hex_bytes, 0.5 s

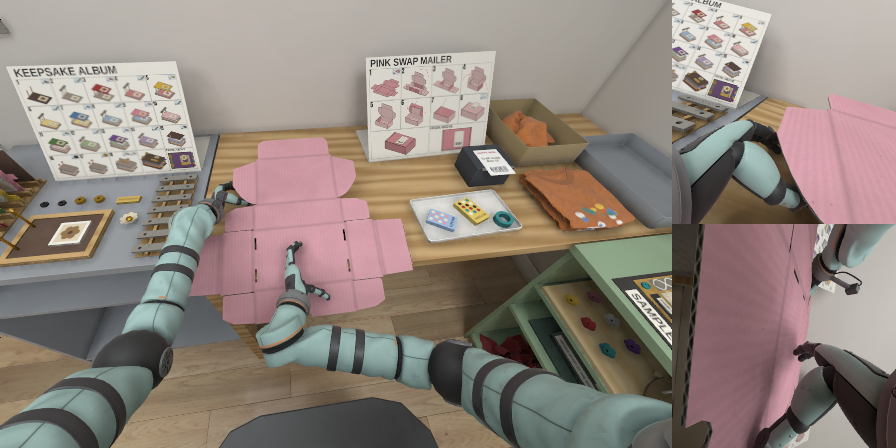R -40 566 315, 58 56 59, -53 -29 79, 81, tips 13 -30 91, 17 108 91, 3 109 92. L -242 544 542, 68 50 53, 61 0 -79, 60, tips 13 -3 104, 18 -76 105, 4 -76 105. Base. Head -8 43. Camera 1350, 2 78 63, 100 -2 0

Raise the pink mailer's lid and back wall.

81980180F92C8AC6C50008008008008097FC80F80080080084485581A78489E84E3DE800800800800800800800800800800800800800800
